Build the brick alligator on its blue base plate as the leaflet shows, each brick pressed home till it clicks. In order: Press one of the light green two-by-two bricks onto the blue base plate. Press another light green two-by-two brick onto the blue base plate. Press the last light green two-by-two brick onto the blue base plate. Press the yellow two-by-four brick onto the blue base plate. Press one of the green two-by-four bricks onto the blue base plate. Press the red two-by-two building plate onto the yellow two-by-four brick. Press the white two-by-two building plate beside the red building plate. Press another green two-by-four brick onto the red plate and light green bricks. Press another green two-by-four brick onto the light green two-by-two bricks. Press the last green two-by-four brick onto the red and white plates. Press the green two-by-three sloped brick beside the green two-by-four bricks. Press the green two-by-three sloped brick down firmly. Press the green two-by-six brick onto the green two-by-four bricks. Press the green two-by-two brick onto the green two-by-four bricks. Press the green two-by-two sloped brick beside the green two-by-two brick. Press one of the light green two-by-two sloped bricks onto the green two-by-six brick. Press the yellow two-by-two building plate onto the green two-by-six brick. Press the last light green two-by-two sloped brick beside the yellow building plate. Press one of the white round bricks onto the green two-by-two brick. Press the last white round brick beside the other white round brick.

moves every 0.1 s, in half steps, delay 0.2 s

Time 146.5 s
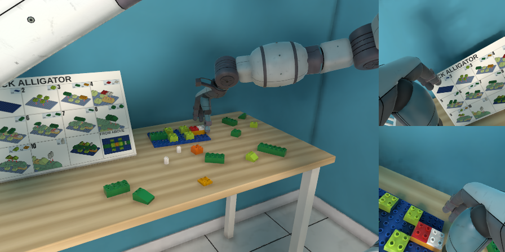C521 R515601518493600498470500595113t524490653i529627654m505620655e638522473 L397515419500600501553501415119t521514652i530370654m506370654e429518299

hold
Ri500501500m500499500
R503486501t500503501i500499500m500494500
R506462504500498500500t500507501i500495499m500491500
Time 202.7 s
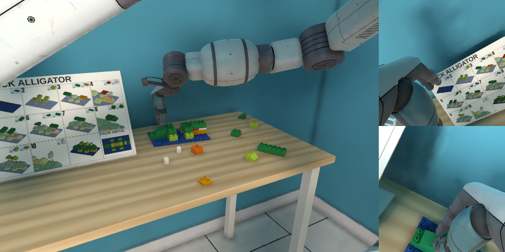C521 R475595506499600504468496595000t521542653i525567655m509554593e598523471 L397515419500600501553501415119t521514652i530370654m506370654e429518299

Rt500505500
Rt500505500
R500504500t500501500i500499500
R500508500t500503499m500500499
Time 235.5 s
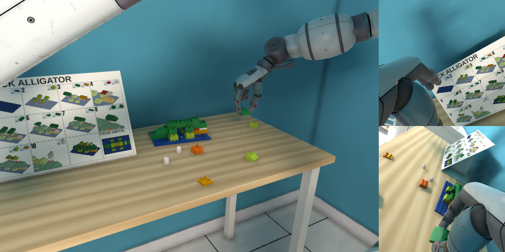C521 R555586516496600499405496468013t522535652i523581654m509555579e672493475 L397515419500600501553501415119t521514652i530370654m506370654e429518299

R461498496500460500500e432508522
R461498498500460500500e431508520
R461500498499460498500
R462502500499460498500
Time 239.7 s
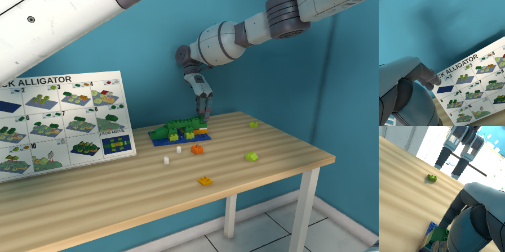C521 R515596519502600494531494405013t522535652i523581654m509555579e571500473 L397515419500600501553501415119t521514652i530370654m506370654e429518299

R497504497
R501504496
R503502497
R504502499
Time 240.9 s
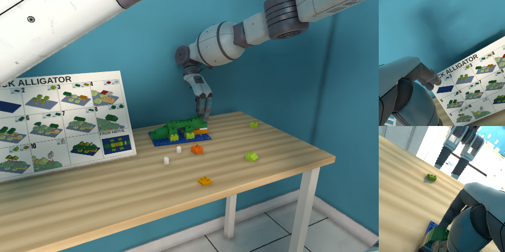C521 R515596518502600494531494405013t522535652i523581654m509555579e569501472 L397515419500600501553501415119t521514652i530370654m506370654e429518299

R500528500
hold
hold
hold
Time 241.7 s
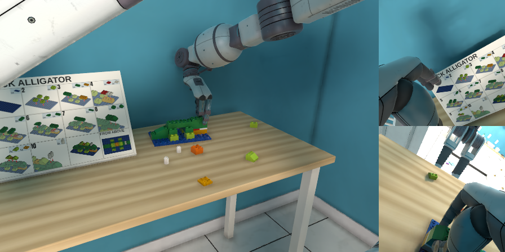C521 R515598518502600494531494405012t522536652i523581655m509555579e564502470 L397515419500600501553500415119t521514652i530370654m506370654e429518299

hold
Rt500499500i500500499
Rt500497500i500502500
Rt500492500i499507500m500499504
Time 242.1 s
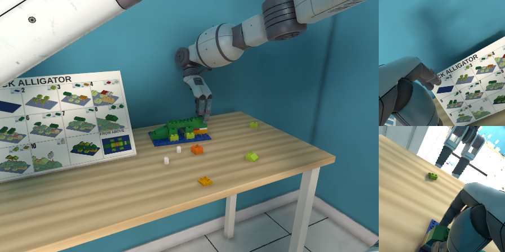C521 R514598519502600494531494405015t522534652i523584655m509555579e568502472 L397515419500600501553501415119t521514652i530370654m506370654e429518299

Rt500490500i499508500m500499508
R502500499t500493501m500498509
R502498499m500500508
R500492500m500501506
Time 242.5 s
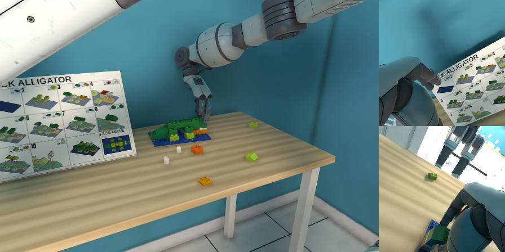C521 R514597519502600494531494405025t522527652i522590655m509554583e568501472 L397515419500600501553501415119t521514652i530370654m506370654e429518299

R499486498
R501480497
R502476499503500501500
R502474499
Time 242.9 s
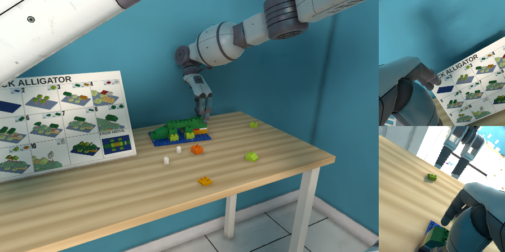C521 R514596519502600495531494405030t522523653i522592654m509554592e570501473 L397515419500600501553501415119t521514652i530370654m506370654e429518299

R501476497e527482518
R501480497500500500500
R502488499
R500494500
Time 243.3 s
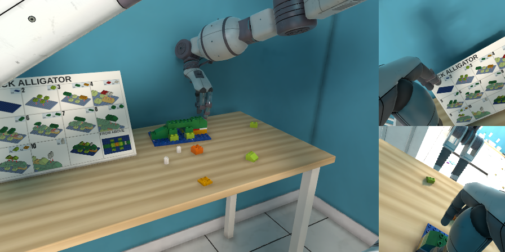C521 R515591519501600496531496405030t522523653i522592654m509555592e577498478 L397515419500600501553501415119t521514652i530370654m506370654e429518299

hold
hold
R500500500
hold
R500498500
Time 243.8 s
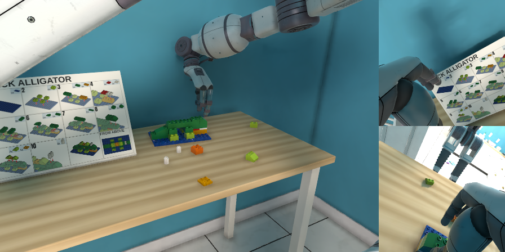C521 R515588518501600496531496405030t522523653i522592654m509555592e579496479 L397515419500600501553501415119t521514652i530370654m506370654e429518299

R505478496500504500500
R512460492500510500500
R528464482500522500500
R544484469498534501500
R557498460498540501500e632508524
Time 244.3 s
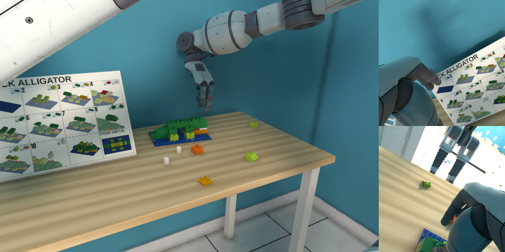C521 R516583517501600497527497404030t522523653i522592654m509555592e584495481 L397515419500600501553501415119t521514652i530370654m506370654e429518299

R557496462499542503500
R555496463497542503500
R557500460496542501500
R555500463496542501500
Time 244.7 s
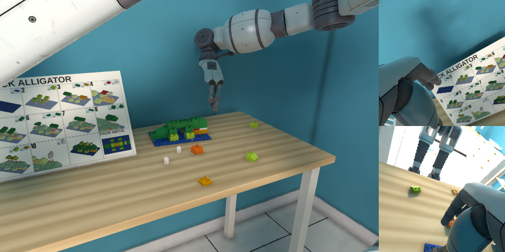C521 R526581510500600498500498400030t522523653i522592654m509555592e609495486 L397515419500600501553501415119t521514652i530370654m506370654e429518299

R558502466496542501500e615500492
R562504469496542501500e613496486
R563504473498542501500e611494480
R563504479499542503500e610494477
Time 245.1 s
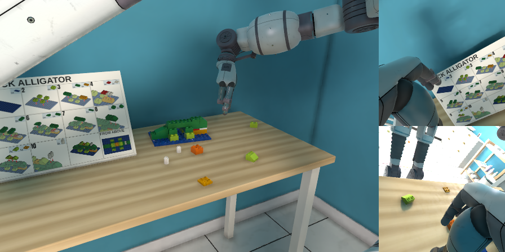C521 R536581504500600497474497403030t522523653i522592654m509555592e633496486 L397515419500600501553501415119t521514652i530370654m506370654e429518298

R565508487499542503500e605492474
R566510497499542503500e596490473
R563506511499542503500
R557510526498540501500
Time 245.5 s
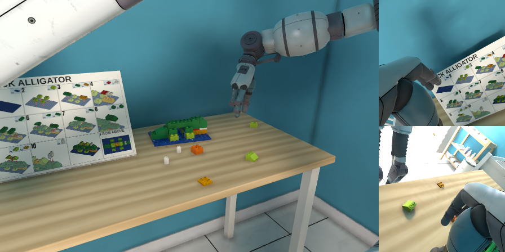C521 R551583499498600497444497417030t522523653i522592654m509555592e655495482 L397515419500600501553501415119t521514652i530370654m506370654e429518299

R552516536498540501500
R541514550500540500500
R533512555501540502500
R527512556501540502500
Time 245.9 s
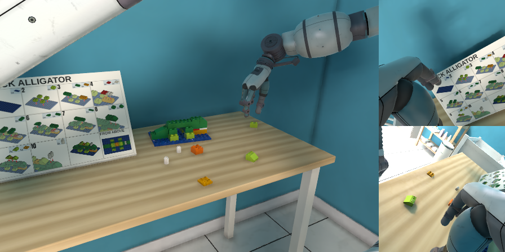C521 R561584504498600497425496434030t522523653i522592654m509555592e670493476 L397515419500600501553501415119t521514652i530370654m506370654e429518298

R525516557500542500500e520492491
R520514561500542500500e515492495
R516514562501540502500e511496496
R515518558503540501500
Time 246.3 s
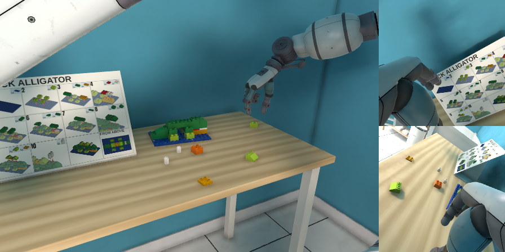C521 R567587515497600498409496459030t522523653i522592654m509555592e676492474 L397515419500600501553501415119t521514652i530370654m506370654e429518299

R514518561502540499500
R511520560502542499500
R510524558502542499500
R509530554503540501500
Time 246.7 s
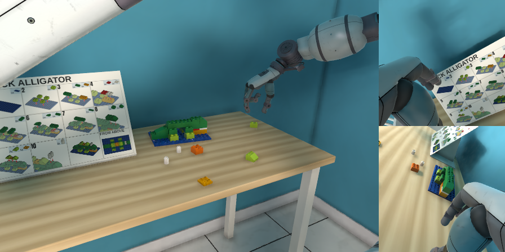C521 R570590530496600499401496490030t522523653i522592654m509555592e677491473 L397515419500600501553501415119t521514652i530370654m506370654e429518299

R508536550503538501500
R504542532502530499500
R501540515502522499500e489506504
R499528503e492502502
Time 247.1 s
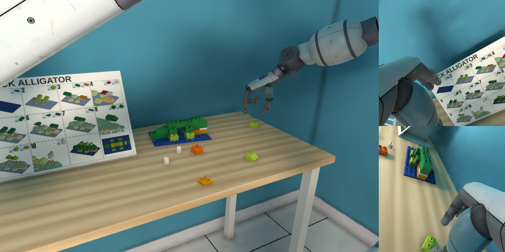C521 R572597541496600500402496518030t522523653i522592654m509555592e676493473 L397515419500600501553501415119t521514652i530370654m506370654e429518299

hold
R500504500
R500502500500500500500
hold
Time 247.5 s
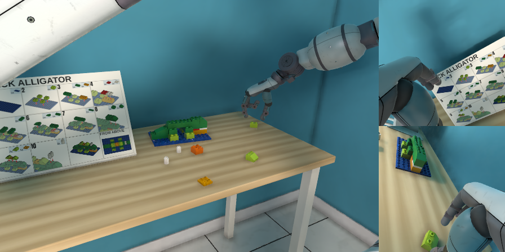C521 R572601542496600501403496525030t522523653i522592654m509555592e674494474 L397515419500600501553501415119t521514652i530370654m506370654e429518299

hold
R499504492500498500500
R500508487500496500500
R501520489
R501528497
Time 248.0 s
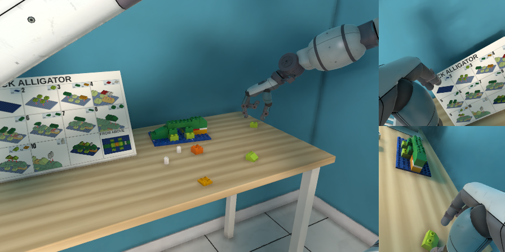C521 R572602541496600501403496525030t522523653i522592654m509555592e674494473 L397515419500600501553501415119t521514652i530370654m506370654e429518299

R500530500
R498522501
R500514500
R500508500
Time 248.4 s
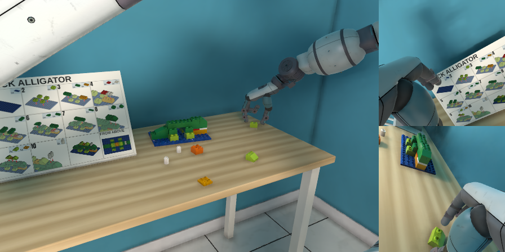C521 R572607540496600501403496523030t522523653i522592654m509555592e673497473 L397515419500600501553501415119t521514652i530370654m506370654e429518299

hold
hold
R500500500
hold
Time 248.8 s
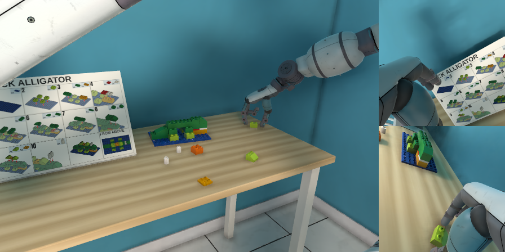C521 R572609540496600501403496523030t522523653i522592654m509555592e673499473 L397515419500600501553501415119t521514652i530370654m506370654e429518299

Rt500503500i500499500
Rt500506500i501496500
Rt500509500i501492501
Rt500510500i501490501
Rt500511500i501489500
Rt500504500i501494500
Rt500503498i501493498
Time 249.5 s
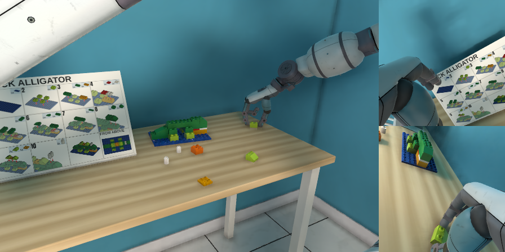C521 R572609540496600501403496523020t522531653i523587655m509555592e673499473 L397515419500600501553501415119t521514652i530370654m506370654e429518299

Rt501513496i502484495m500500497
Rt502523493i504476492m500499496
Rt503526492i504476492m500500496
Rt503527492i504476492m500500496
